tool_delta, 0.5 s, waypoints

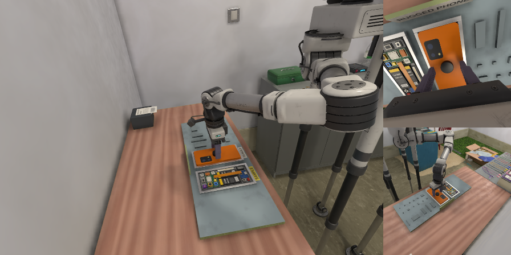R 42 499 615, 0 100 0, -13 0 99, 60. Base. Camera 544, -6 53 85, 99 11 0

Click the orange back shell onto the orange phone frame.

R500499424 B500500500
